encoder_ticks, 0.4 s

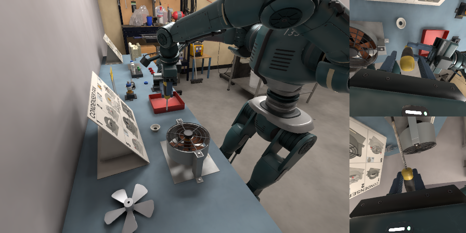R joints 89 63 -112 102 -10 37 79, 469 -144 199, 18 92 -35, -98 19 -1, 27. L joints 116 -3 -120 72 -39 57 45, 469 -122 245, -6 -33 -94, -17 -93 33, 58. Torso joints 445. Base. Camera 637 464 508, -26 -79 -56, -95 32 0
3060,2765,770,3204,1938,2464,2945,27,3366,2010,679,2866,1599,2694,2562,58,445,0,0,2048

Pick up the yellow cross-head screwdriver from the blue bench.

3060,2765,770,3204,1938,2464,2944,1,3339,1990,667,2859,1586,2664,2568,58,445,0,0,2048
